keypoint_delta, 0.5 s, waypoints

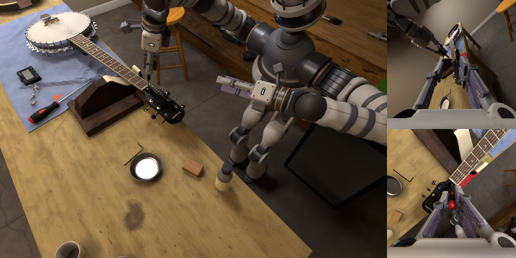R -140 473 582, -23 97 6, 1 -6 100, 13. L 93 453 488, -81 17 56, 47 75 46, 35. Camera 670, 0 81 58, 100 0 0

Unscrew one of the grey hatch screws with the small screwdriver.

R501500501482495524516506477 L500500501500501498500501498
